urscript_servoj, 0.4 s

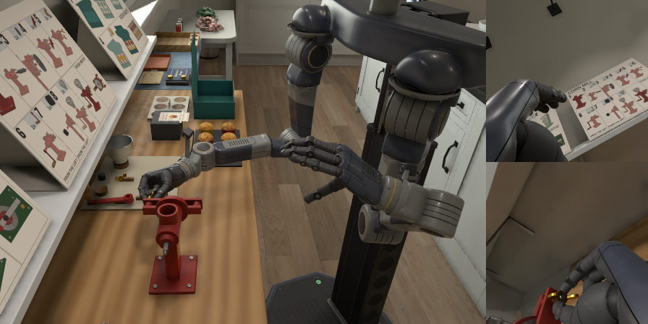R joints -2 5 4 84 85 -33 7, 573 -72 163, 38 93 -1, 92 -38 -9, 3, tips 15 34 124, 16 59 125, 6 45 63, -10 43 56, -22 42 51. L joints 31 1 34 130 108 -90 -44, 343 233 382, 71 -58 -40, -34 21 -92, 96, tips 15 12 123, 21 -106 124, 4 -106 125, -13 -107 122, -28 -104 102. Torso joints 608. Base. Camera 670 742 781, -33 -78 -54, -93 37 2
servoj([-0.0292, 0.0933, 0.0704, 1.4578, 1.4836, -0.5827, 0.1245]) # right
rq_move(247) # right
set_thumb([0.015, 0.034, 0.124]) # right
set_index([0.016, 0.059, 0.125]) # right
set_middle([0.006, 0.045, 0.063]) # right
set_ring([-0.010, 0.043, 0.056]) # right
set_little([-0.022, 0.042, 0.051]) # right
servoj([0.5331, 0.0187, 0.5958, 2.2688, 1.8803, -1.5767, -0.7750]) # left
rq_move(0) # left
set_thumb([0.015, 0.012, 0.123]) # left
set_index([0.021, -0.106, 0.124]) # left
set_middle([0.004, -0.106, 0.125]) # left
set_ring([-0.013, -0.107, 0.122]) # left
set_little([-0.028, -0.104, 0.102]) # left
set_torso([0.608])
set_base([0.000, 0.000, 0.0000])

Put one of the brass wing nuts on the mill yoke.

servoj([-0.0184, 0.1224, 0.0621, 1.5579, 1.0284, -0.7236, 0.7958]) # right
rq_move(255) # right
set_thumb([0.016, 0.050, 0.119]) # right
set_index([0.019, 0.044, 0.119]) # right
set_middle([0.006, 0.045, 0.062]) # right
set_ring([-0.010, 0.043, 0.055]) # right
set_little([-0.021, 0.041, 0.051]) # right
servoj([0.5344, 0.0190, 0.5970, 2.2689, 1.8820, -1.5782, -0.7741]) # left
